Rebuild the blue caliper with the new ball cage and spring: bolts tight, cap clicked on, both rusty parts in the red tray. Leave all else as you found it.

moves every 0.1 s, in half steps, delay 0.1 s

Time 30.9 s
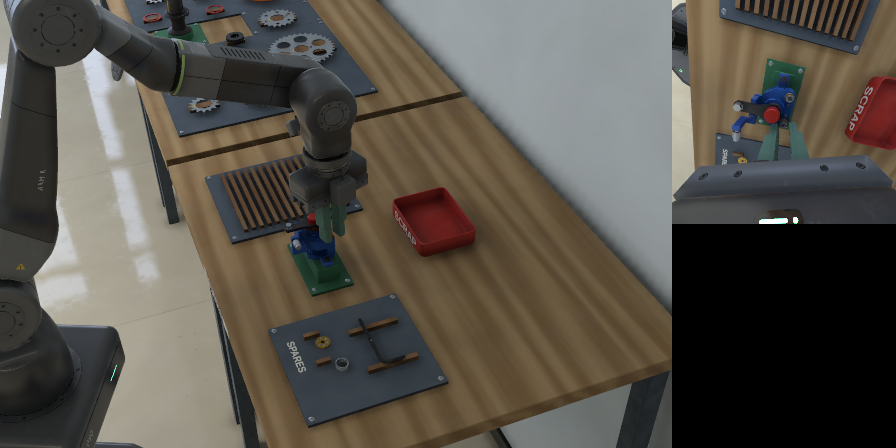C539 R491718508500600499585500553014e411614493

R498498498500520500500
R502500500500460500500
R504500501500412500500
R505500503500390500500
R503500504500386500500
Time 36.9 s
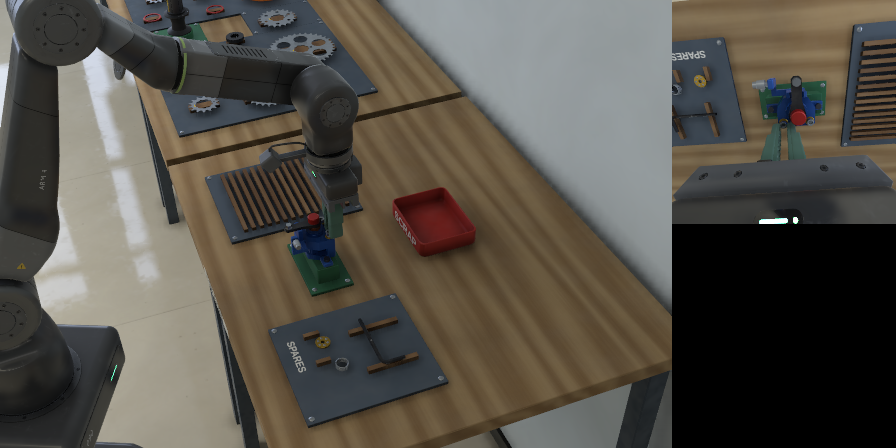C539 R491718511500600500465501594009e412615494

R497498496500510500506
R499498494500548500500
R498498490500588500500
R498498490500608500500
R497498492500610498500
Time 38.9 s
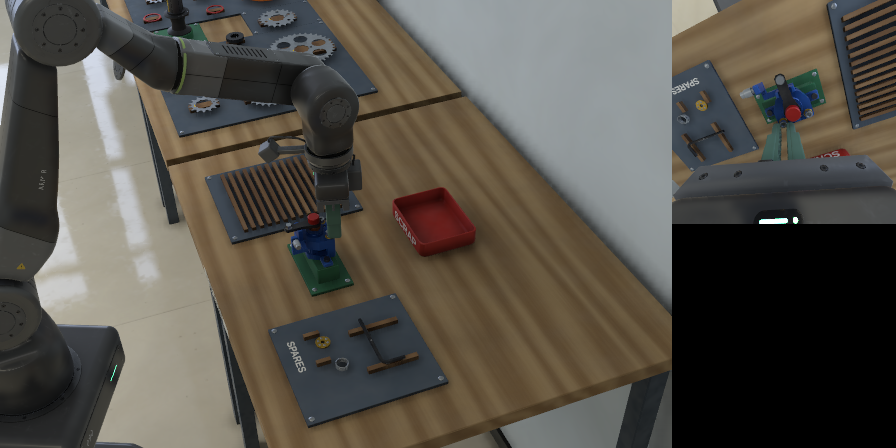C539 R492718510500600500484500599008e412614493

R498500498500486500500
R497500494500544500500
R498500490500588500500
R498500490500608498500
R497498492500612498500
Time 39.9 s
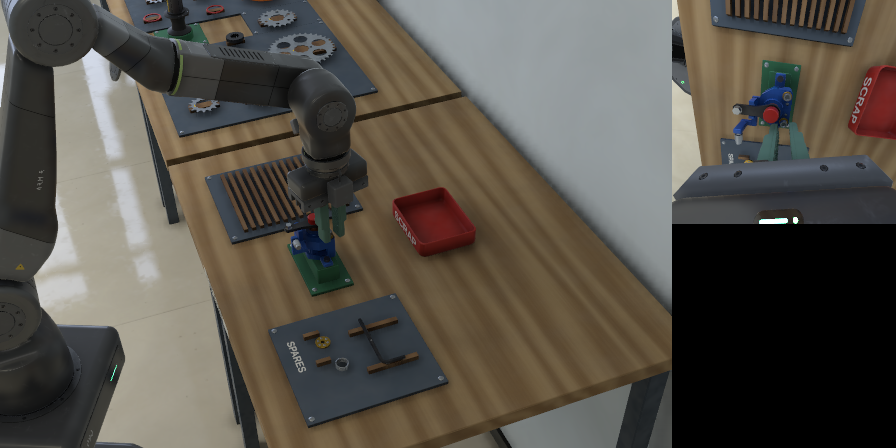C539 R490718508501600500589500545015e411614492

R498498498500520500500
R500498500500460500500
R502498502500412500500
R503498504500390502500
R503498504500386502500
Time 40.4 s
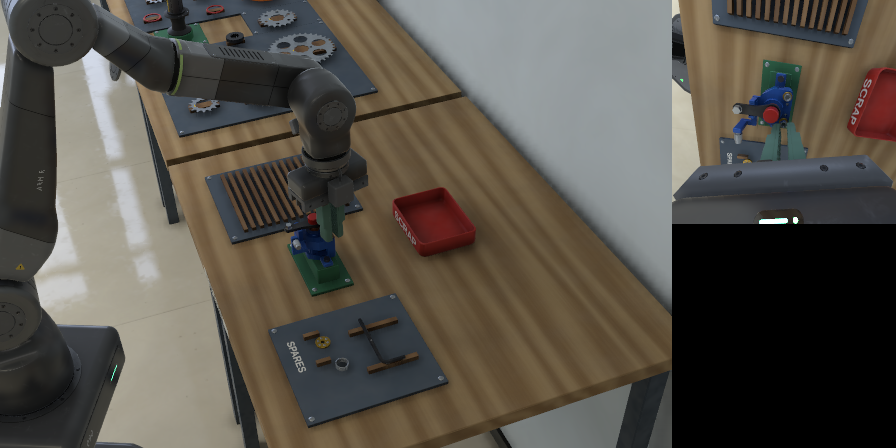C539 R491718508501600500577500563009e411614492

R501498504500386500500
R499498504498388500500
R497498505498388500500
R497498505500394502510
R496498501500434502506
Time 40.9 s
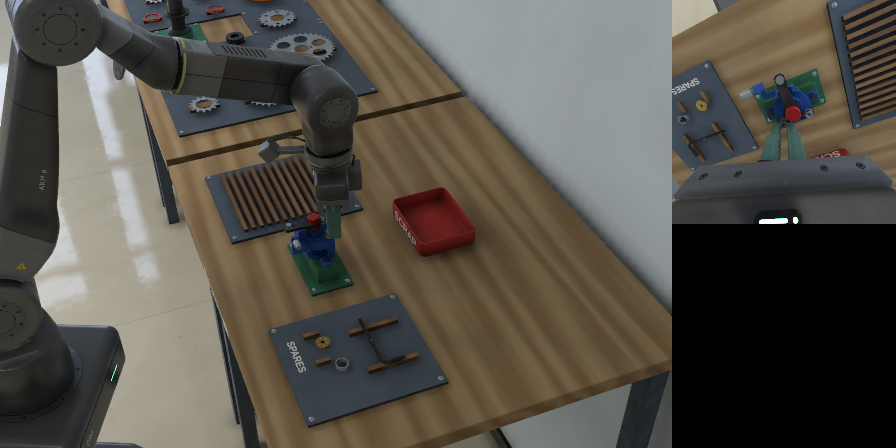C539 R492718510501600500485500599009e412614493

R496498499498486500500
R497500496500544498500
R499500494500588500500
R498498490500608500500
R499498492500610500500
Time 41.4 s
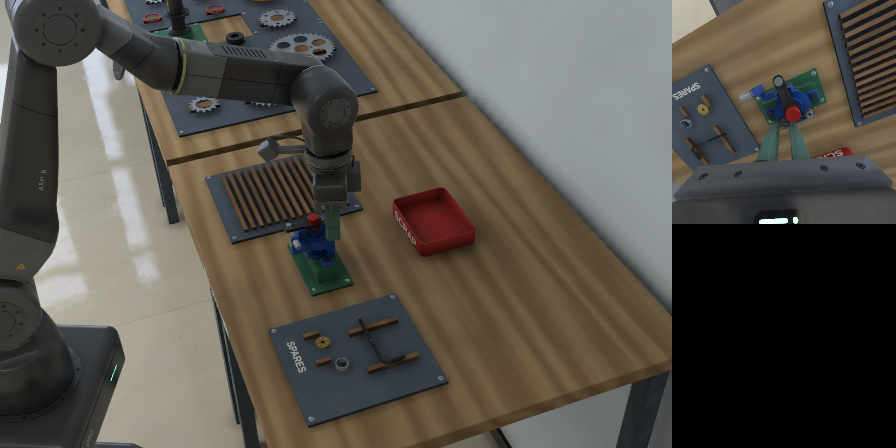C539 R491718509500600499509501600015e412615493

R495498493500610498500
R495498493500612498500
R493498493502612498500
R493498495502604500485
R493498497500566500500
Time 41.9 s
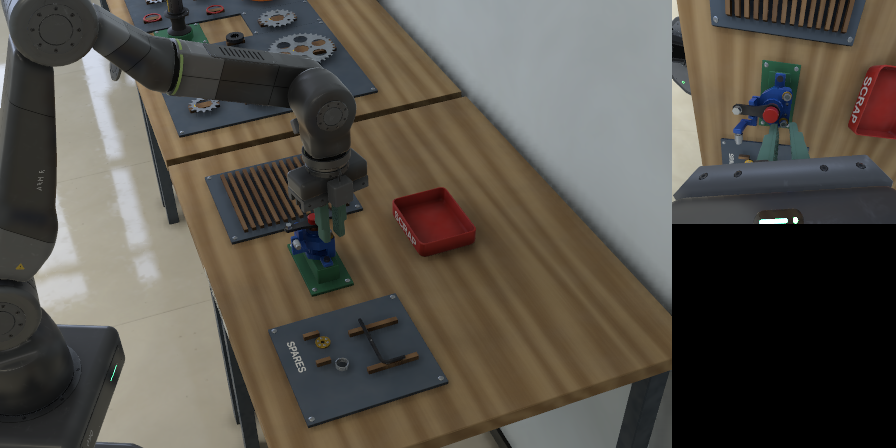C539 R490718508500600500593500536015e411614492

R496500499500520500500
R500500500500460500500
R502500502500412500500
R503500504500390500500
R503500504500386500500
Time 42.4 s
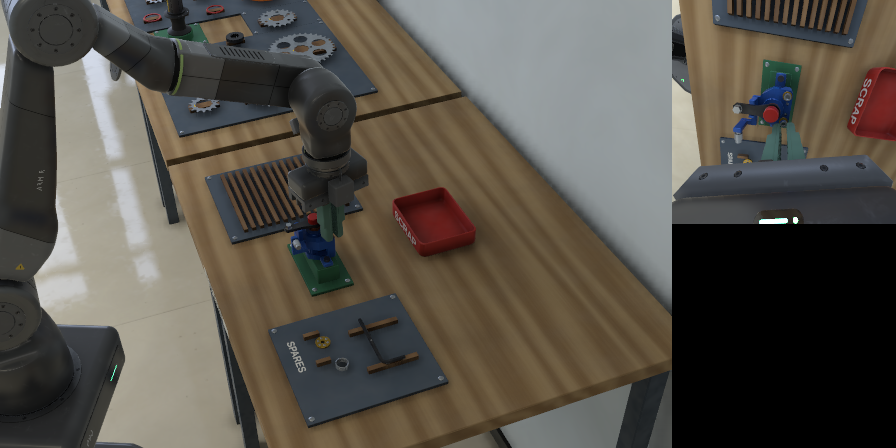C539 R491718508500600500578500563008e411614492

R501500506498386500500
R499500506498386500500
R497500505500386502500
R495500505500394502510
R496500501498434500507
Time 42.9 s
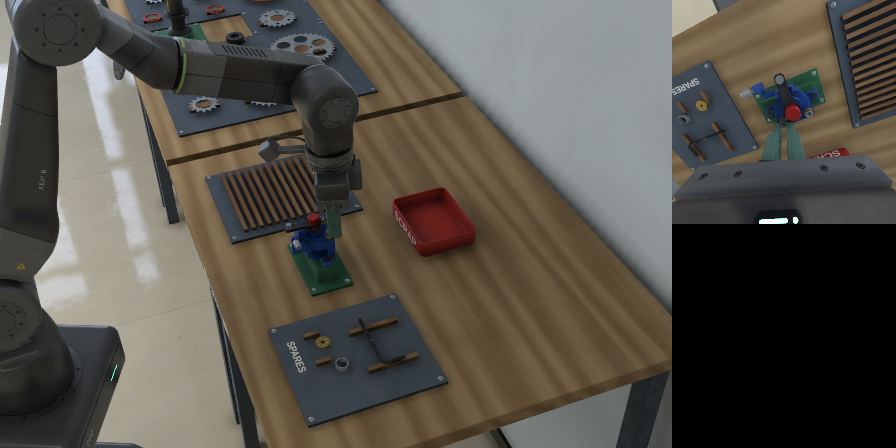C539 R492718510500600500485500599008e412614493

R495500497498484500500
R497500494500542500500
R496500490500588500500
R499498492500608500500
R497498492500610500500
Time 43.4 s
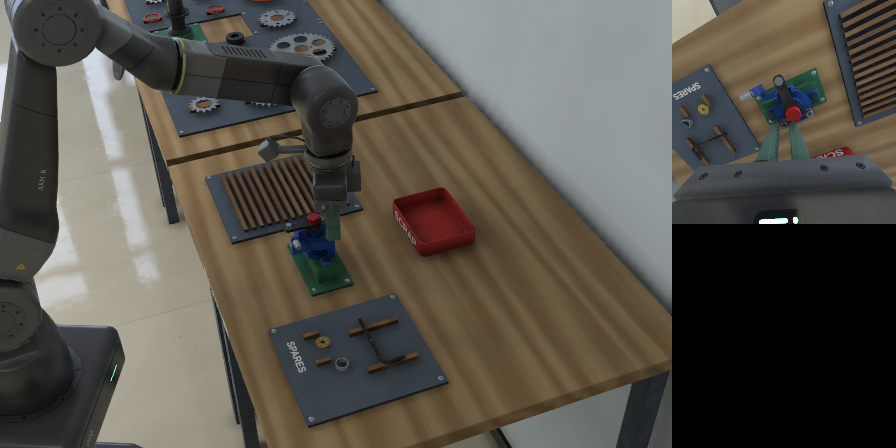C539 R491718509500600499519501598015e412614493

R497500492500610500500
R495498493500610498500
R493498495502612498500
R491498495502604498486
R493498497500568500500
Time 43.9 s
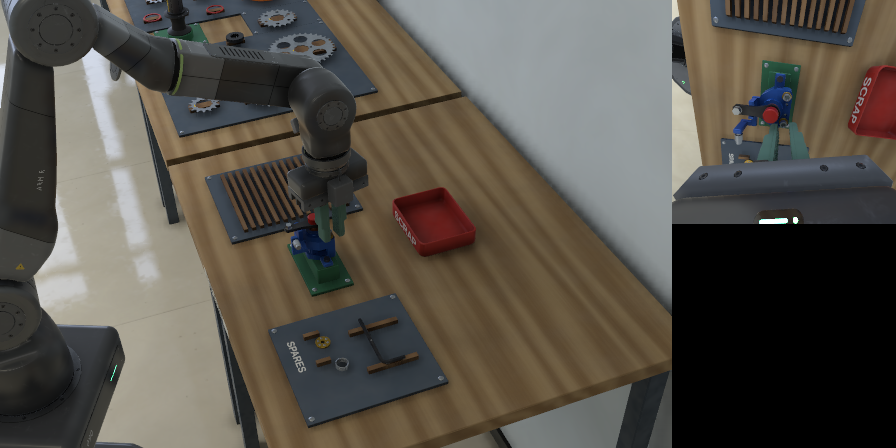C539 R490718508500600500593500537015e411614492

R498498498500520500500
R500500500500460500500
R502500502500412500500
R505500503500390500500
R503498504500386500500
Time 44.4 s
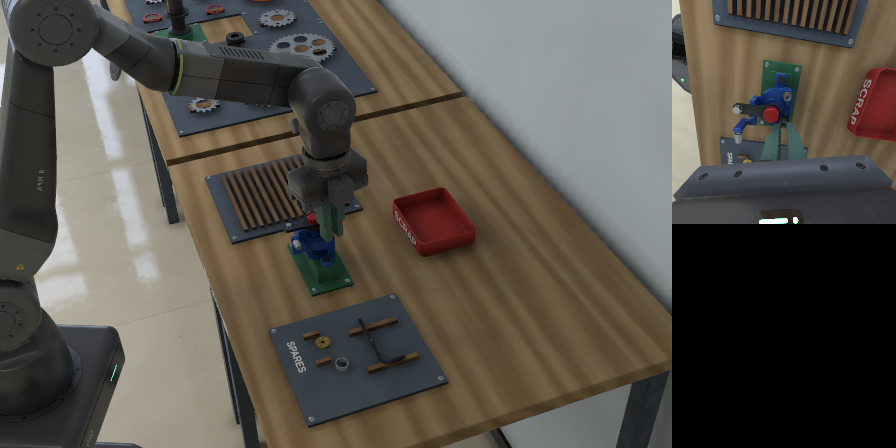C539 R491718508500600500577500563009e411614492

R501498504498386500500
R499496504498388500500
R497496505498388502500
R497494505500394502500
R496496503500432500500
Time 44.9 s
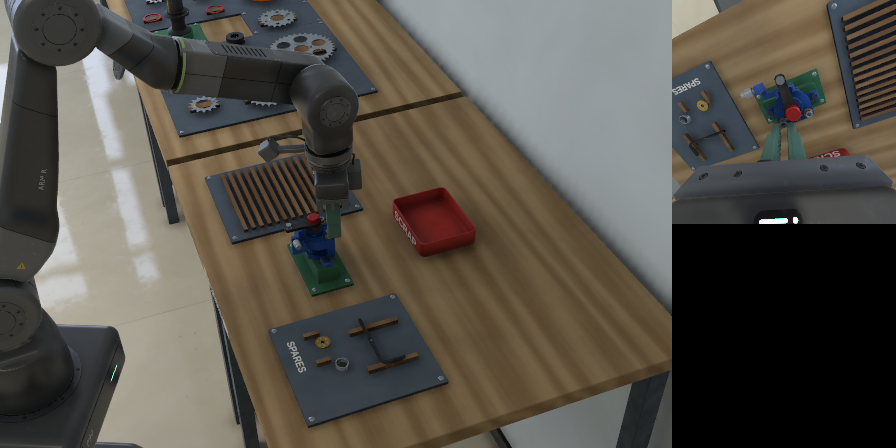C539 R492717510500600499485501599009e412614493

hold
R498498498500496500500
hold
hold
R498486498
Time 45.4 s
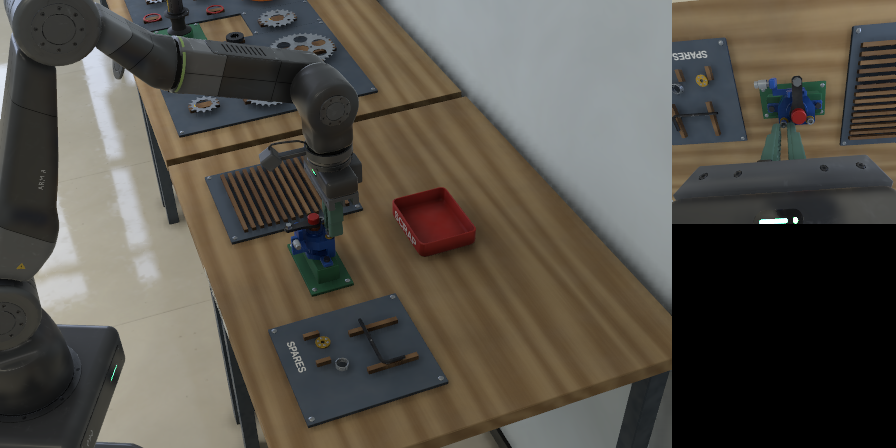C539 R491717510500600500465500594009e412614493

R498474498
R498470498
R498476498
R498482500
R498488500
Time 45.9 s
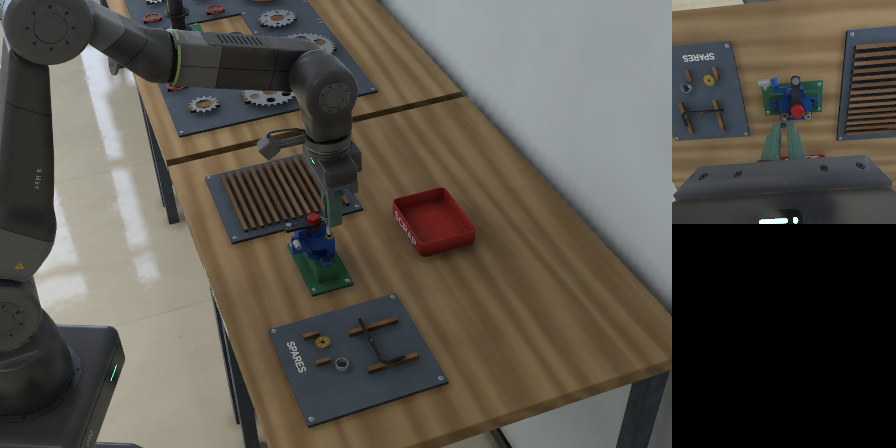C539 R491712510500600500465500594009e410613492

hold
hold
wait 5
R504494513
R507488531
R495492554
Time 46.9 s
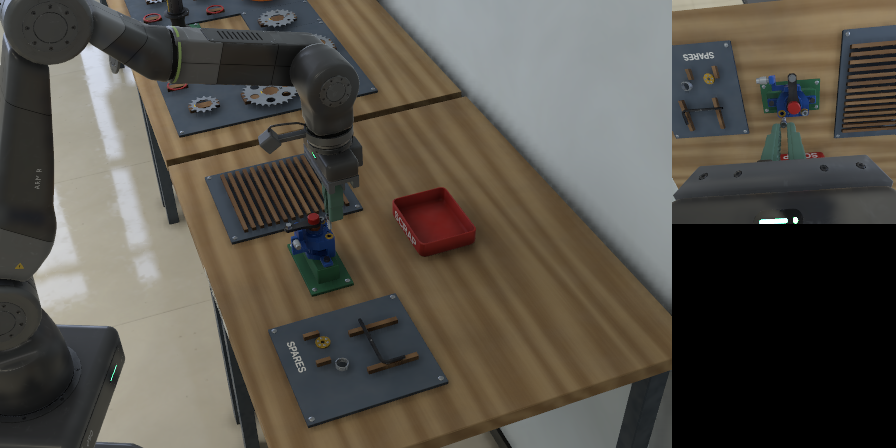C539 R492710512500600500465500594009e409613493

R475500567
R448510572500500500500
R430520567498502502500
R432538552
R446558538
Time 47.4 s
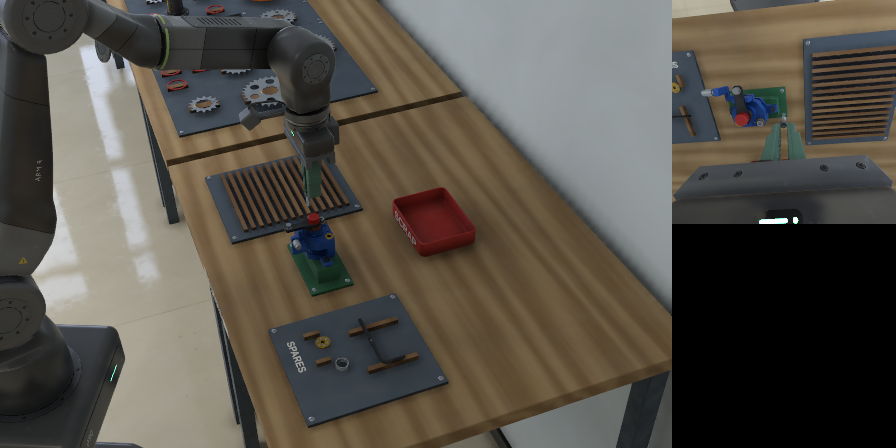C539 R481713530500600498466501594009e406613498

R469570520500500502500
R489572506
R498556500
R500538498
R500520498
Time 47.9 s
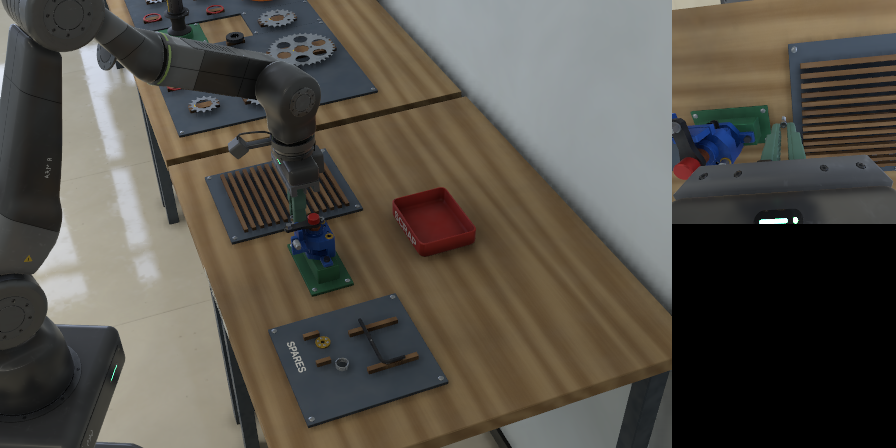C539 R476730534498600498466501594009e409616504

R497510496
R497502496
R498502498500500500510
R498502498500500500507
hold
hold
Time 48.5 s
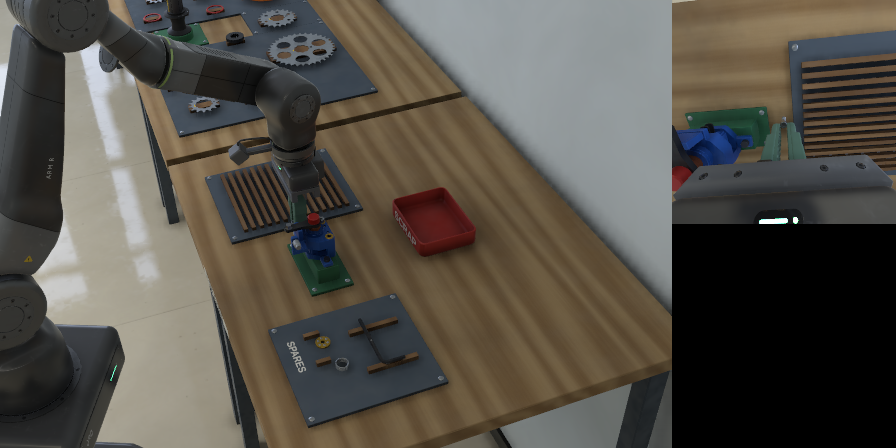C539 R476732534499600498466501594009e410616505

hold
hold
hold
hold
hold
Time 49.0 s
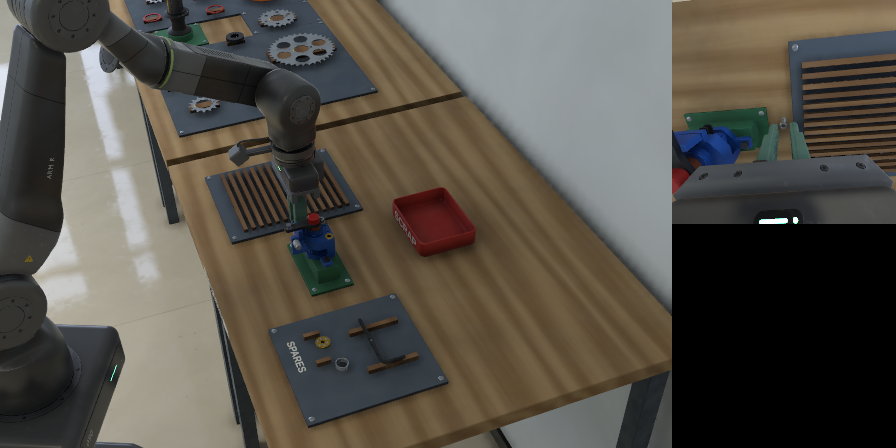C539 R476732534499600498466501594016e410617505

hold
R500498498
hold
hold
hold
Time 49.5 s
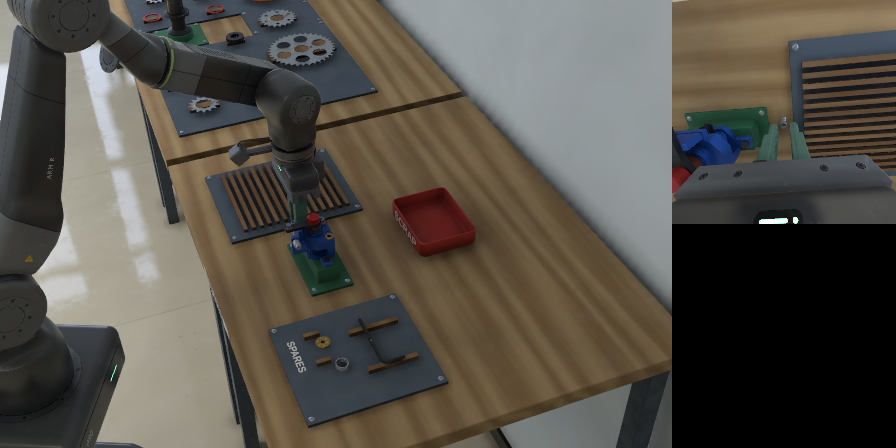C539 R476732534499600498466501594016e410617505

R501474496
R509448492
R524428486
R540422475500494500500
R545438456500474500500
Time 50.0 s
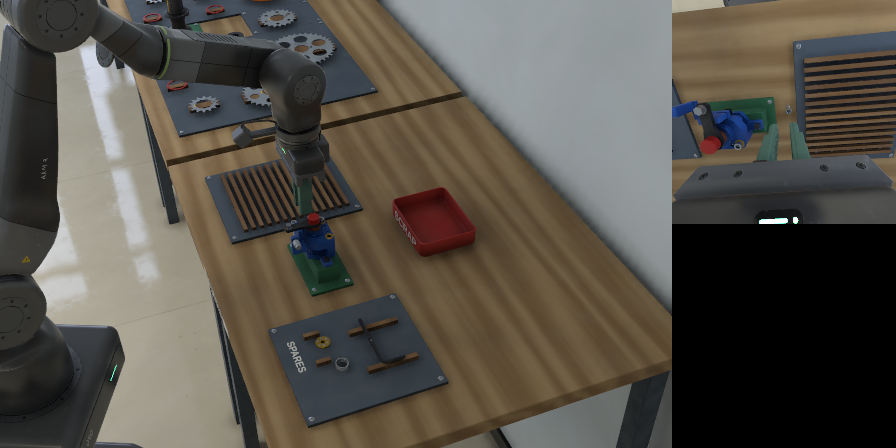C539 R481719531499600498465501593016e407614501

R538464441502456500500
R527490447502456498500
R515508461502470498500
R506518479500500498500
R503518491500530498500
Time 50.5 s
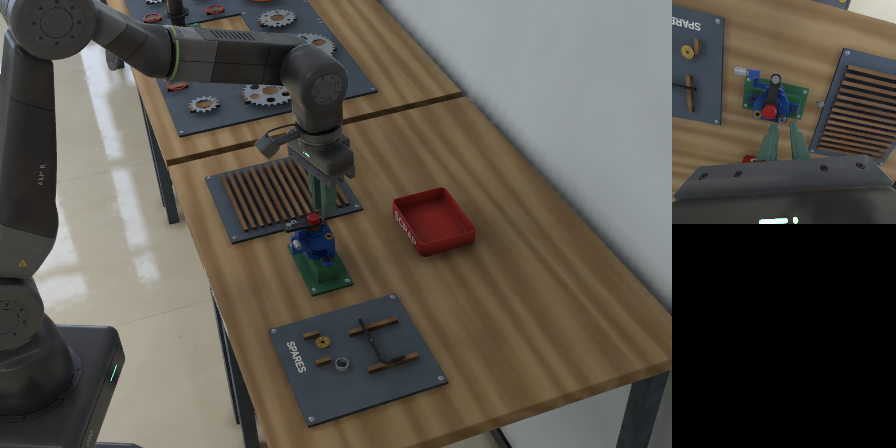C539 R488716520500600500440500580016e409614496

R499514496500540500500
R499510496500536500500
R498504498500524500500
R498502498500512500484
hold
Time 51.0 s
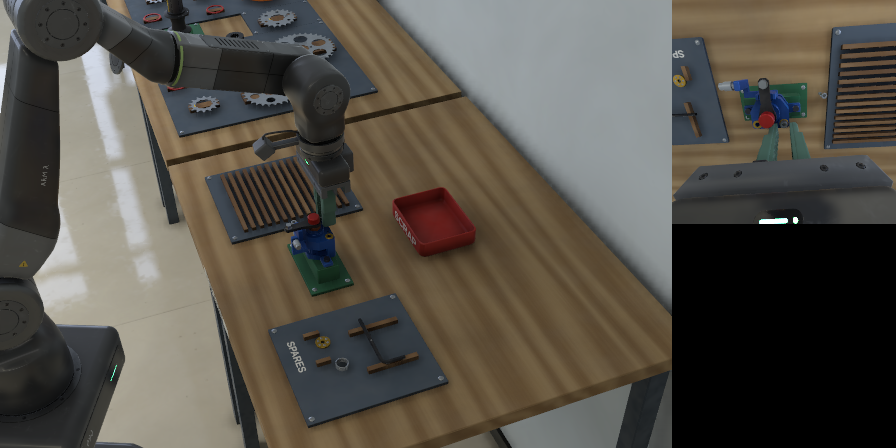C539 R488719519500600499465501594016e411615497

hold
hold
hold
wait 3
R498498500500456500500
R494498503500410500500
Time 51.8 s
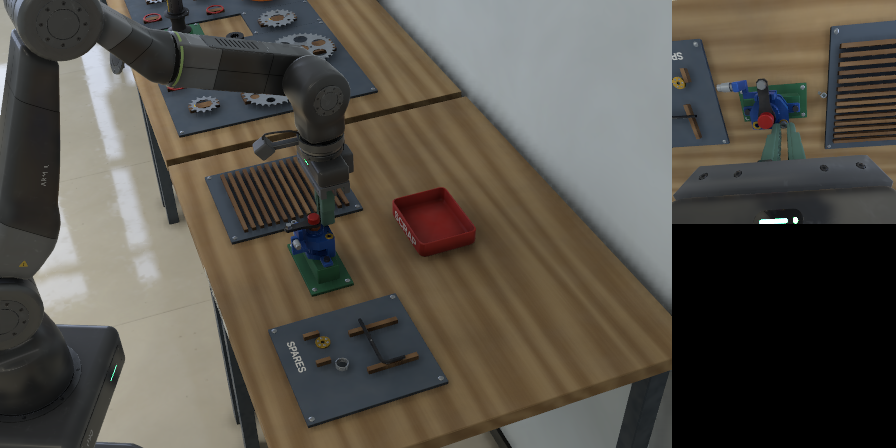C539 R488719520500600499462500593008e411615497

R494498503500390500500
R492498501500388500500
R492498501500388500500
R492498499500388500500
R491498497500386500500
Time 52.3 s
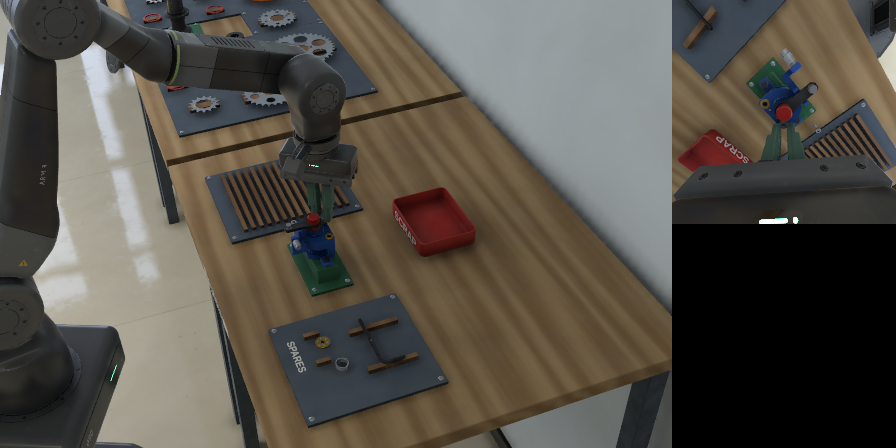C539 R487719521500600500402500517008e410614497

R493498495500394500500
R495498497500434500500
R497498496500476500500
hold
hold
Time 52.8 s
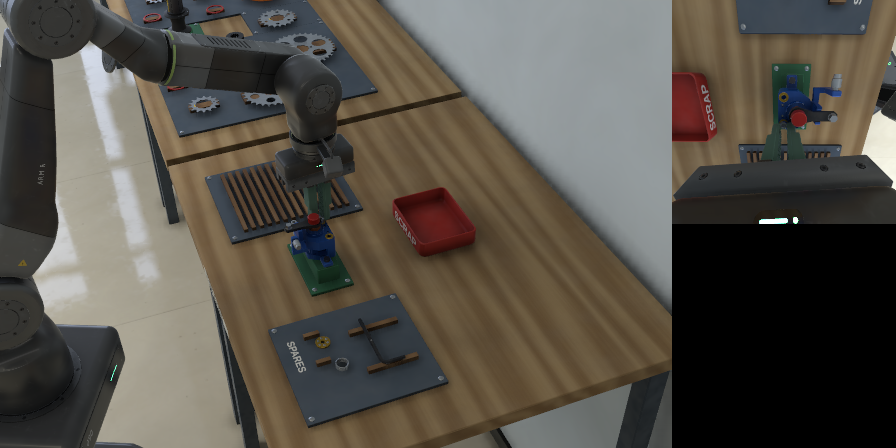C539 R486719521500600500410500457008e409614497

R500498498500502500510
R502498498500512500506
R504498497500550500500
R506498499500588498500
R508498497500608498500
R506498497500612500500
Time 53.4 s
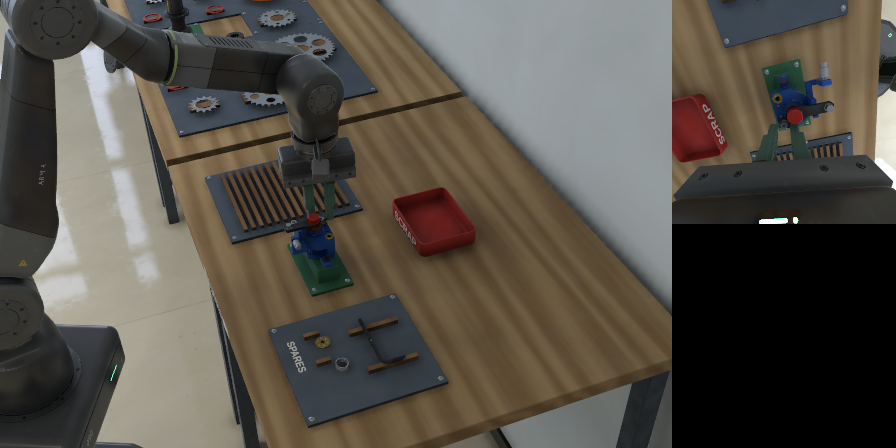C539 R486719521500600500401500490014e409614497

R504498497500612500500
R503498495500612500500
R503498493500610500500
R503500493500604500486
R501500496500568500500
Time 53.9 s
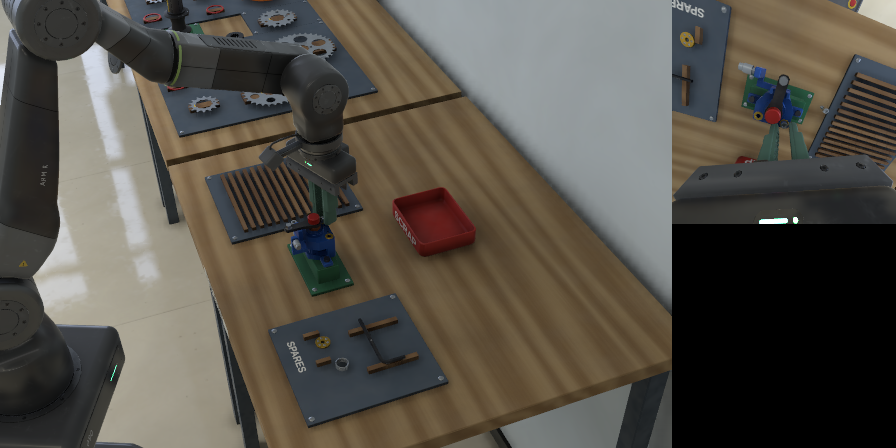C539 R488719520500600499448500585014e411615497

R500498498500520500500
R496498501500460500500
R494498503500412500500
R492498503500390500500
R492498501500386500500
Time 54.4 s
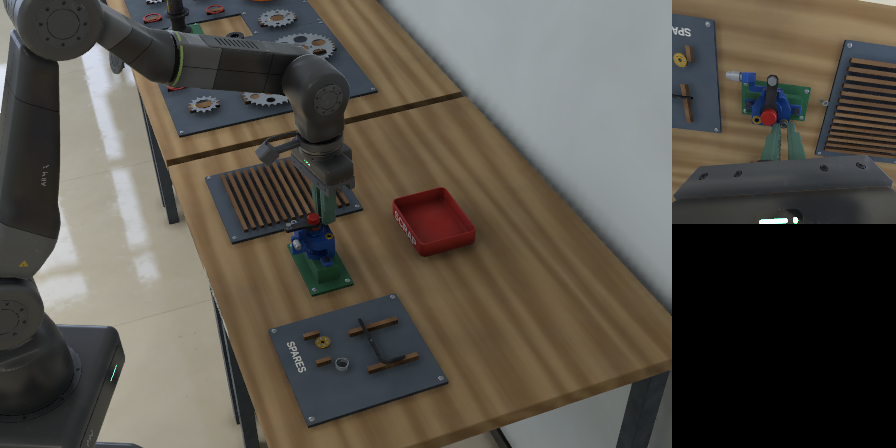C539 R488719520500600499438500579009e411615497

R492498499500386500500
R492498499500388500500
R491498497500388500500
R493498495500394500510
R495498495500434500506
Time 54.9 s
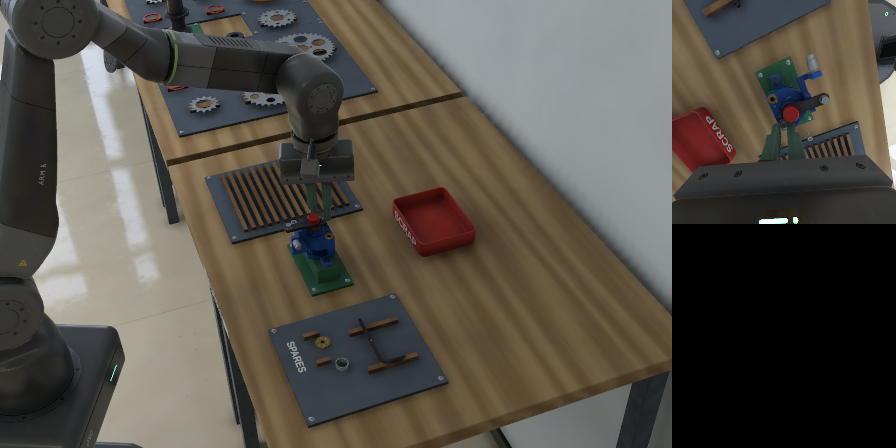C539 R486719521500600500401500486009e409614497

R499498496500486500500
R504498497500544500500
R506498499500588500500
R504498499500608500500
R504498497500612500500
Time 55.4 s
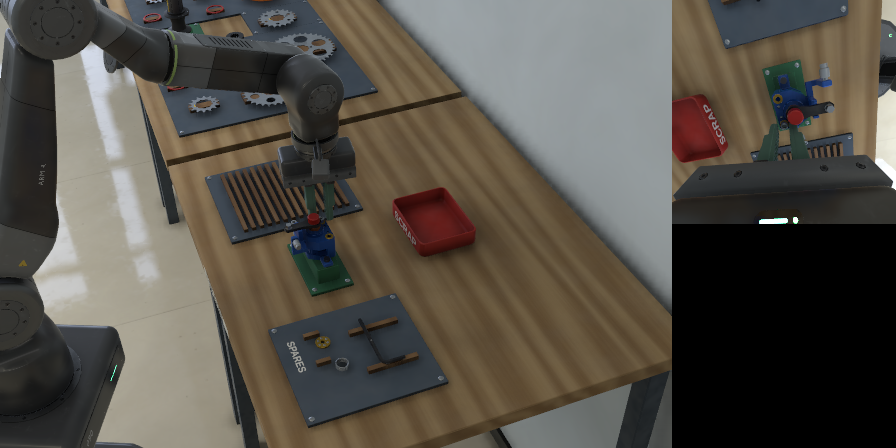C539 R487719521500600500400500500015e410614497

R506498497500612500500
R505500495500610500500
R503500493500610500500
R501498494500604500485
R501498496500568500500
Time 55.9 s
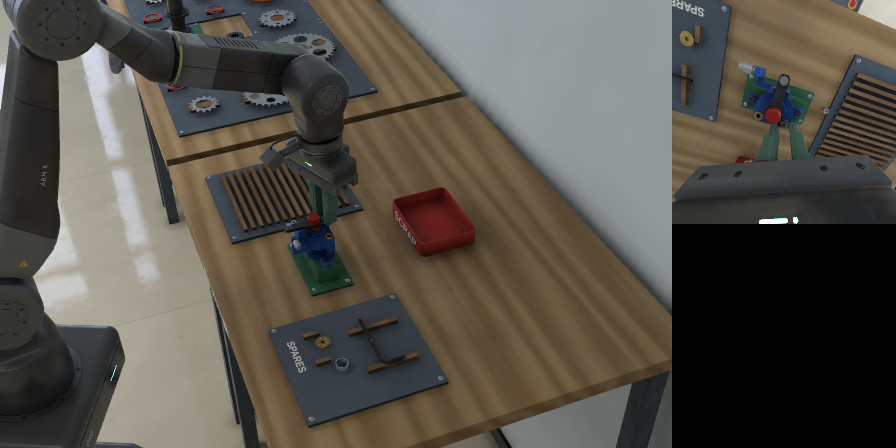C539 R488719520500600500448500585015e411615497

R500498498500520498500
R498498500500460498500
R494498503500412500500
R494498503500390500500
R492498501500386500500
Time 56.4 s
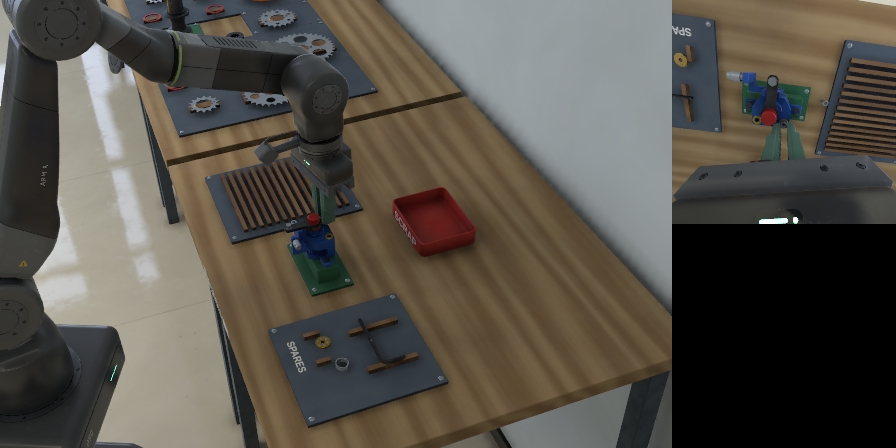C539 R488719520500600500430501572008e410615497

R492498501500388500500
R492498499500388500500
R491498497498386500500
R493498495498394500510
R495498497500436500506
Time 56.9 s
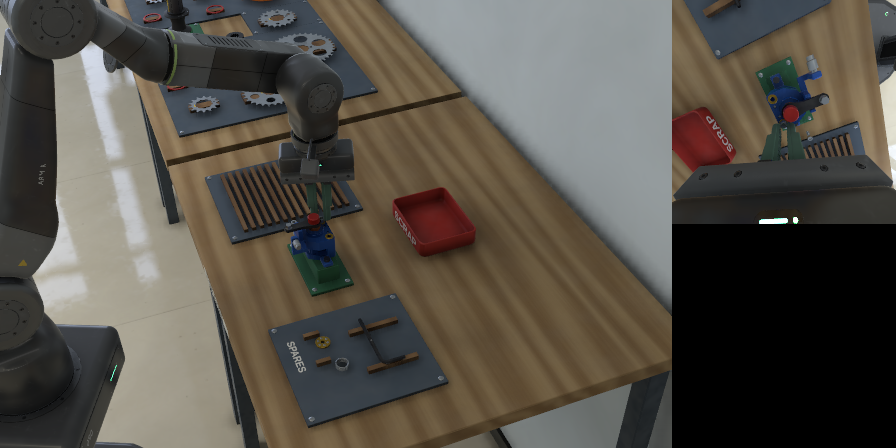C539 R486719521500600500403500476008e409614497

R499498496500486500500
R502498498500544500500
R504500499500588500500
R506500499500608500500
R506498499500610500500
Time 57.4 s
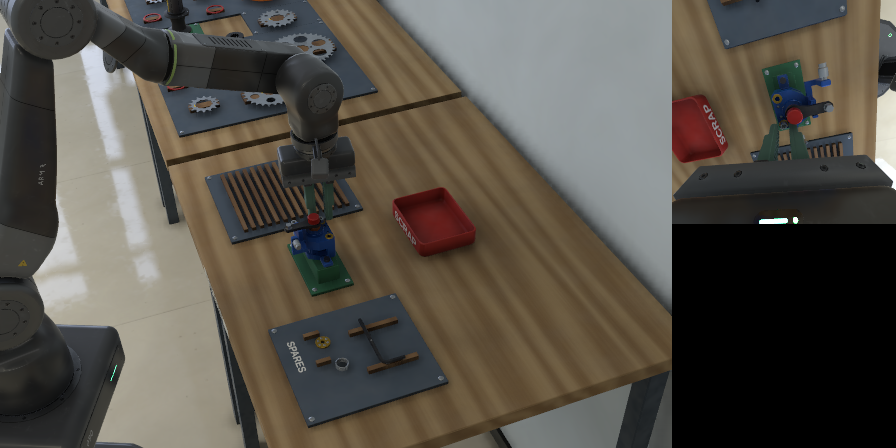C539 R486719520500600500400500490014e409614497

R506498497500610500500
R503498495500612500500
R503498493500612498500
R503498491500604498486
R501500494502566500500
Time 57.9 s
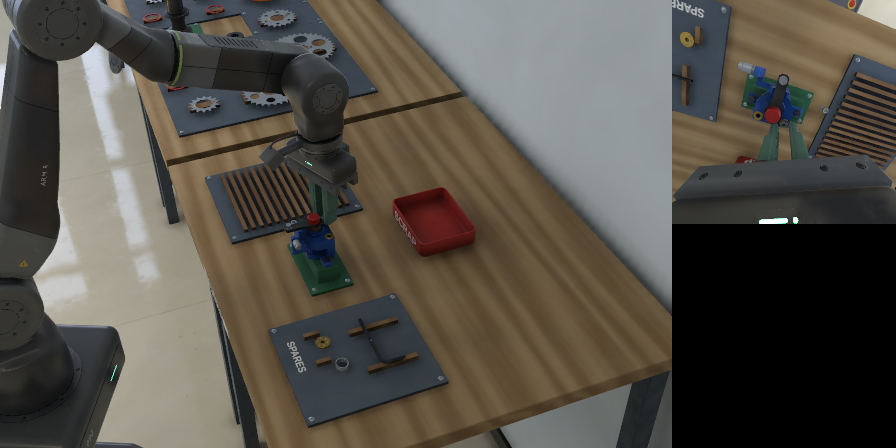C539 R488719520500600499448501585014e411615497

R500500498502520500500
R496498503500460500500
R494498503500412500500
R492498503500390500500
R492498501500386500500
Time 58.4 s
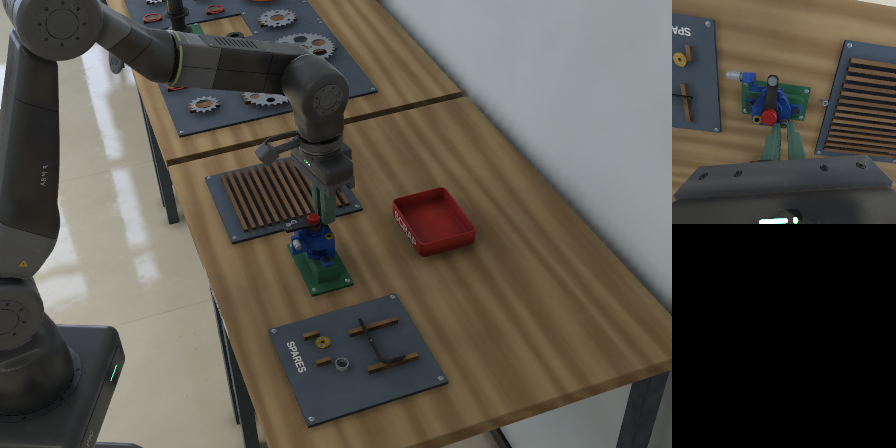C539 R488719520500600500438500579009e410615497

R492498499498386500500
R492498499498388500500
R491498497500388500500
R493498495500394500510
R495498495500434500506
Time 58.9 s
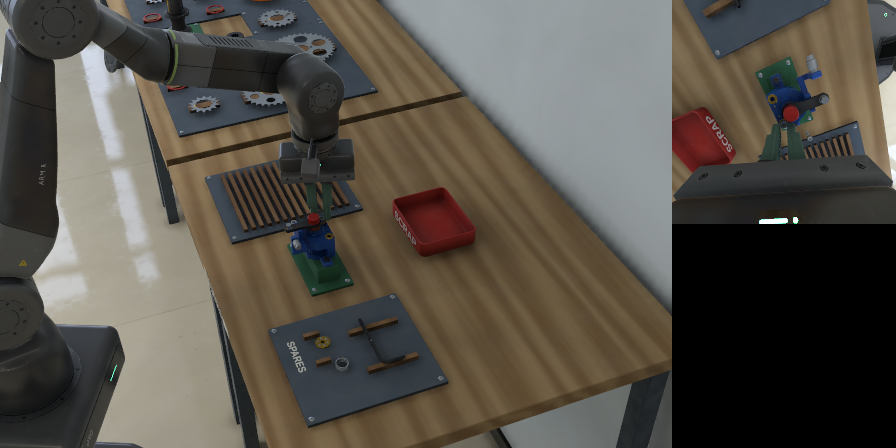C539 R486719521500600500403500476009e409614497

R499498496500486500500
R504498497500544500500
R506498499500588498500
R504498499500608498500
R504498497500612500500
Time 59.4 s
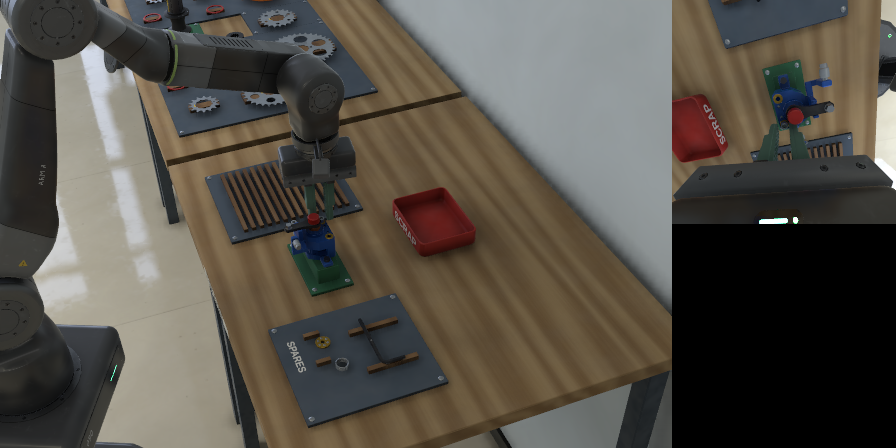C539 R487719520500600500401500490015e409614497

R505500495500612500500
R505500495500610500500
R503498495500610500500
R503498493500604500485
R501498494500568500500
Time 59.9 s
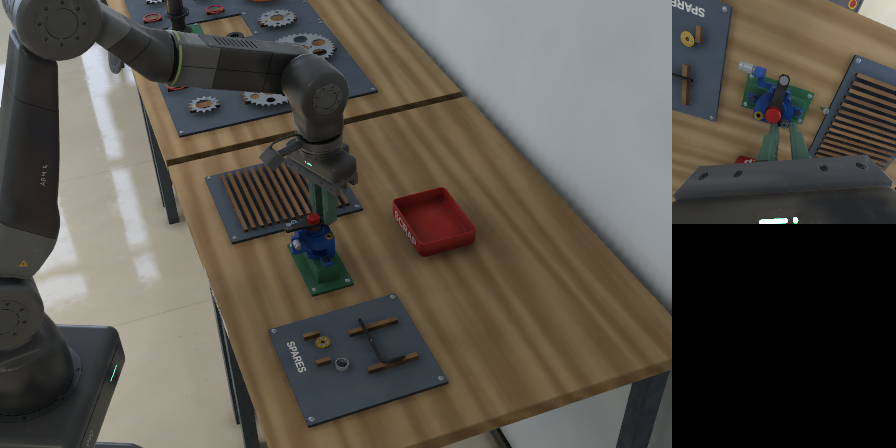C539 R488719520500600499440500580015e411615497

R499498496502520500500
R496498501500460498500
R494498503500412498500
R492498503500390500500
R492498501500386502500
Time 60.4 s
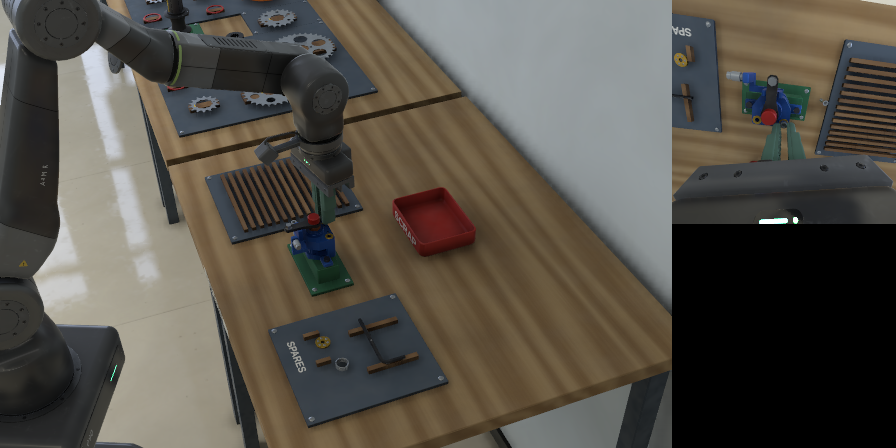C539 R488719520501600500431501572008e410614497

R492498499498386500500
R492498499498386500500
R491498497500388500500
R493498495500396500500
R495498495500432500500
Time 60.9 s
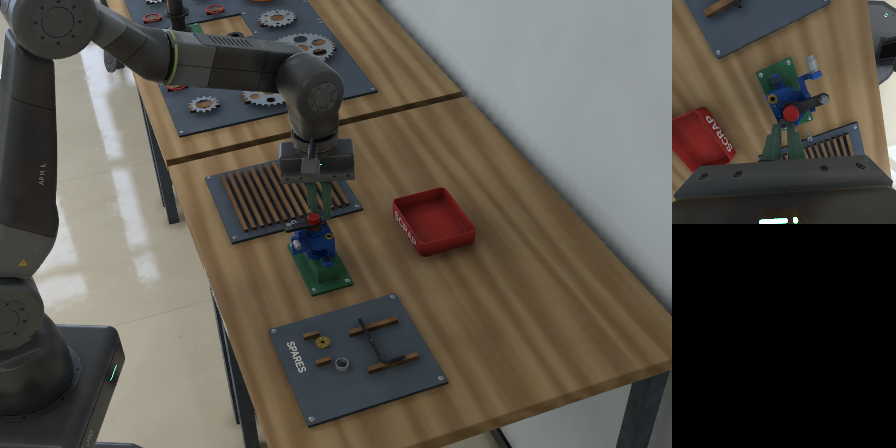C539 R486719521500600500401500486008e409614497

hold
hold
hold
R500498498500500500500
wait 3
R498498498500500500500
hold
hold
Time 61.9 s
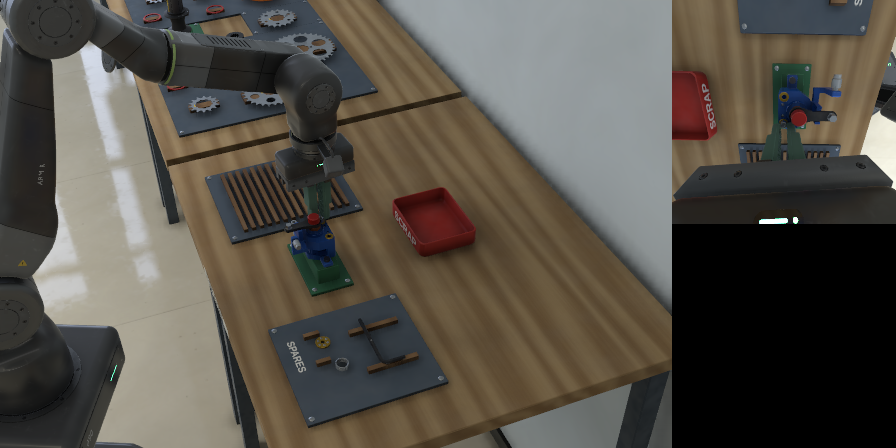C539 R485719521500600500410500457008e409614496

hold
R500498498500504500510
R502498498500514498506
R504498499498550498500
R504500499500588500500
R506500499500606500500
R506498497500610500500
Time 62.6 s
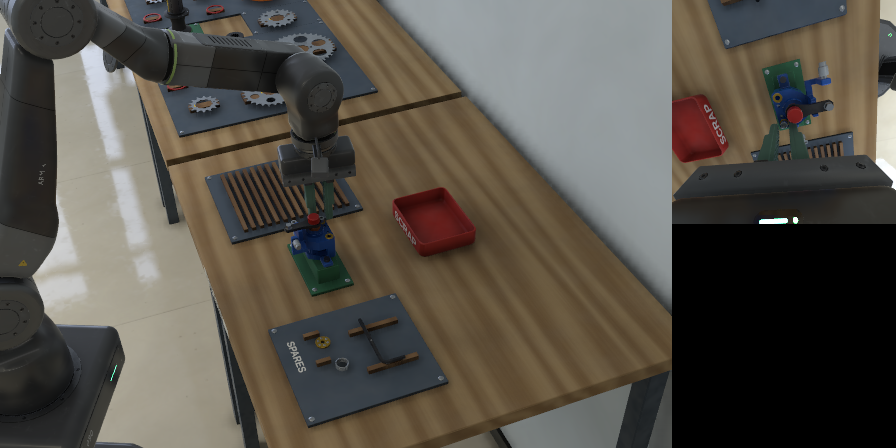C539 R486719521500600500400500491014e409614497

R504498497500610500500
R503498495500612500500
R503500493500612500500
R503500493500604498486
R501498494500566498500
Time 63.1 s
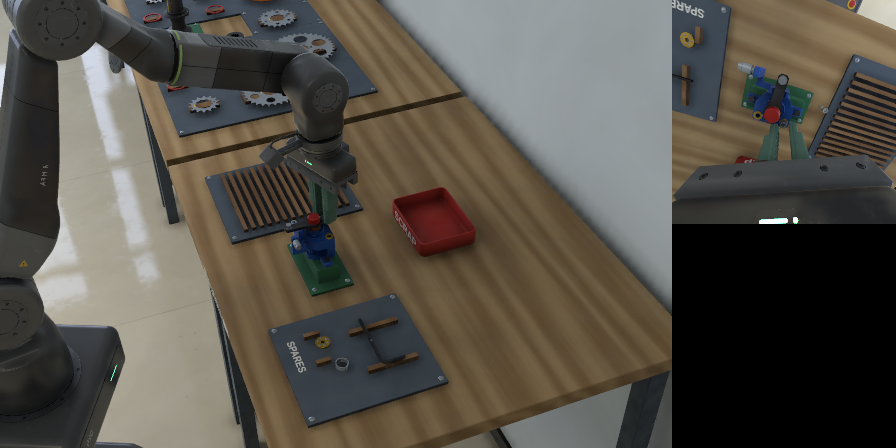C539 R488719520500600499448500586014e411615497

R499498496502520500500
R496498501502460500500
R495498505500412500500
R494498503500390500500
R492498503500388500500
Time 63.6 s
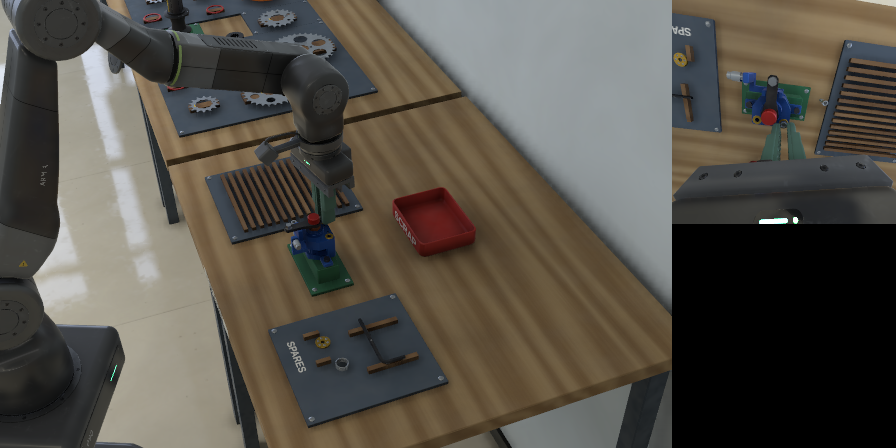C539 R488719520500600500438500579009e410615497

R492498501500388500500
R492498499500386500500
R491498497498386500500
R493498497498394500510
R495498497500434500506
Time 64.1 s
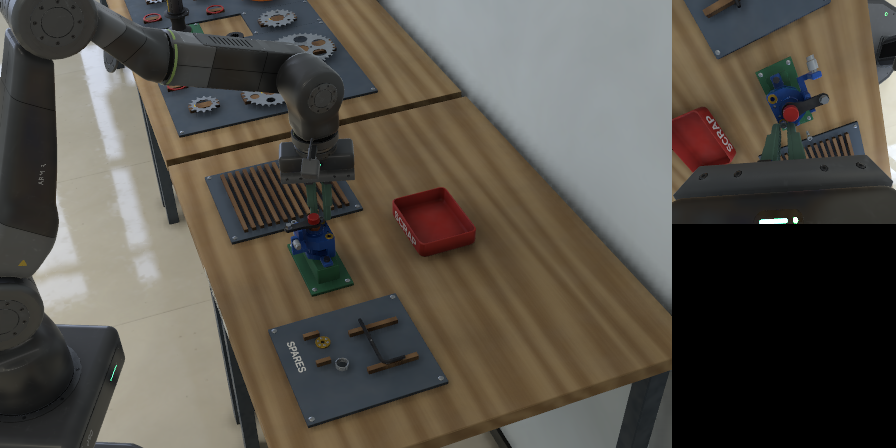C539 R486719521500600500403500476009e409614497

R500498498500486500500
R502498500500544500500
R504498499500588500500
R504498499500608500500
R506500497500612498500
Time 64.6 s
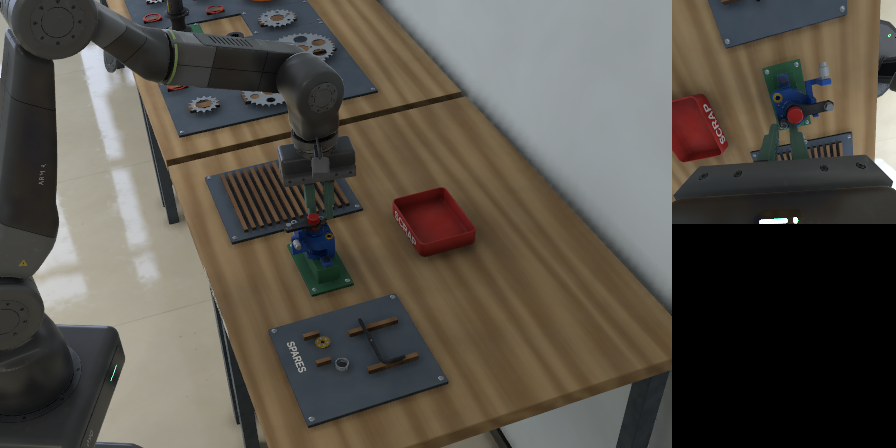C539 R486718521500600500400500490015e409614497

R506500497500610498500
R503498495500610500500
R503498493502612500500
R503498493502604500485
R501498494500568500500
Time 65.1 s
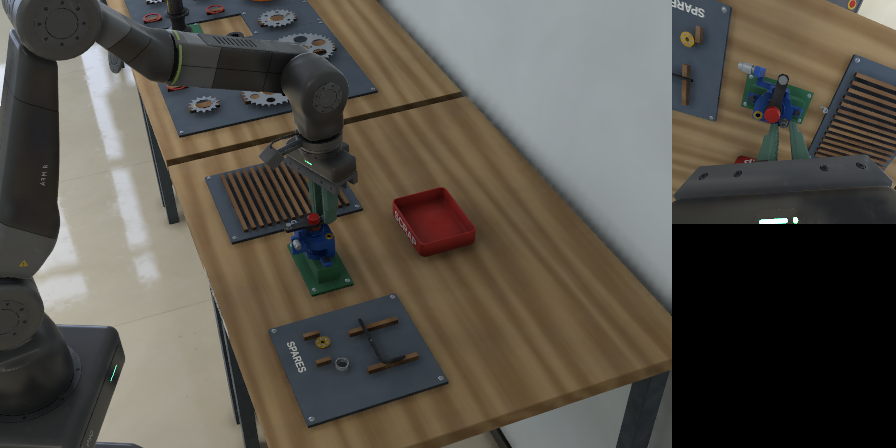C539 R488718520500600500440500580015e410615497

R499500496500520500500
R496500501500460500500
R494500503500412500500
R492500503500390500500
R492500503500386500500
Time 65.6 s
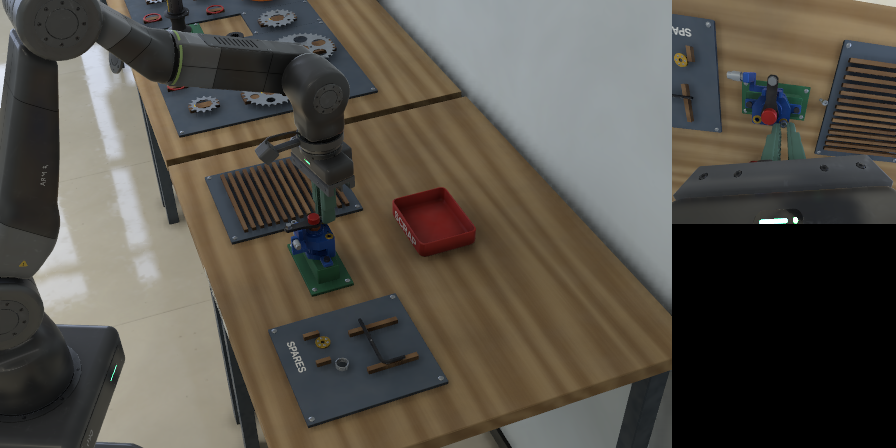C539 R488718520500600500439500579008e410615497

R492500501500386500500
R492500499500386500500
R491500497500388500500
R493500495500396500510
R495500497500434500506
